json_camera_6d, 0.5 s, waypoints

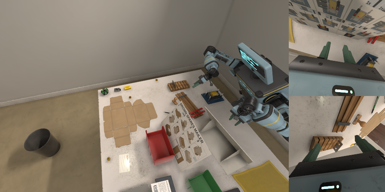R 505 -109 1384, -67 52 54, -43 32 -84, 110. L 642 183 987, 3 65 76, -42 -68 60, 40. Base. Camera 1107, -3 -66 -75
{"right": {"position": [0.505, -0.109, 1.384], "rotation": [0.610, 0.792, -0.007, -0.429, 0.323, -0.843], "gripper": 0.110}, "left": {"position": [0.642, 0.183, 0.987], "rotation": [-0.909, 0.335, -0.248, -0.416, -0.682, 0.602], "gripper": 0.040}, "base": [0.000, 0.000, 0.000]}

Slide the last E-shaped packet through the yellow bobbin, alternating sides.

{"right": {"position": [0.385, -0.145, 1.460], "rotation": [0.350, 0.693, 0.630, 0.146, 0.624, -0.768], "gripper": 0.110}, "left": {"position": [0.642, 0.184, 0.987], "rotation": [-0.909, 0.336, -0.248, -0.416, -0.681, 0.602], "gripper": 0.040}, "base": [0.000, 0.000, 0.000]}
